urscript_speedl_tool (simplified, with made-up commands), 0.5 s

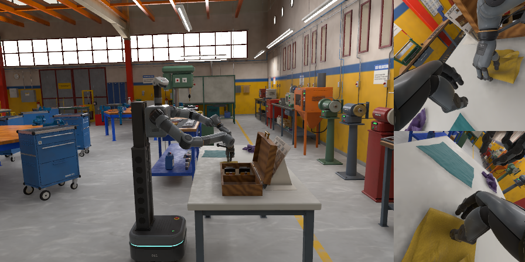R 245 603 2325, 1 100 2, 23 -2 97, 36, tips 17 20 124, 26 73 125, 6 73 125, -13 40 67. L 237 468 2456, 5 100 -3, -83 5 55, 30, tips 17 -24 123, 26 -70 124, 6 -70 125, -13 -40 66. Base. Camera 1429, 0 15 99, 100 3 0

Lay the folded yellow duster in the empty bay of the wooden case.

right: speedl(in_tool([0.000, -0.001, 0.015, 0.00, 0.00, 0.00]), a=5)
right: rq_move(158)
right: set_thumb([0.000, 0.000, 0.000])
right: set_index([0.000, 0.000, 0.000])
right: set_middle([0.000, 0.000, 0.000])
right: set_ring([0.000, 0.000, 0.000])
left: speedl(in_tool([0.000, 0.000, 0.000, 0.00, 0.00, 0.00]), a=5)
left: rq_move(176)
left: set_thumb([0.000, 0.000, 0.000])
left: set_index([0.000, 0.000, 0.000])
left: set_middle([0.000, 0.000, 0.000])
left: set_ring([0.000, 0.000, 0.000])
set_base([0.000, 0.000, 0.000])
